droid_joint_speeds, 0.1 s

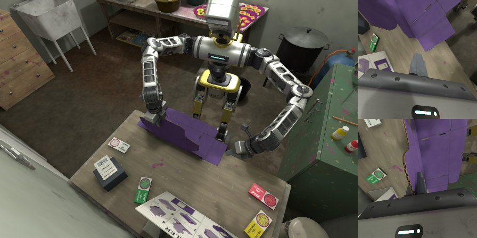R joints 116 14 -126 54 -51 86 128, 566 -149 241, -5 1 -100, -99 14 5, 2. L joints 93 43 -95 65 -55 74 -131, 561 201 177, 3 -57 -82, -52 70 -50, 0. Torso joints 434. Base. Camera 994 172 969, -54 -27 -80, -39 92 -5

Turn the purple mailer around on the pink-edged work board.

[0.02, 0.01, 0.00, 0.04, 0.00, -0.01, 0.02, 1.00, -0.41, -0.48, 0.14, -0.53, 0.05, -0.22, -0.55, 1.00, 0.001, 0.000, 0.000, 0.00]
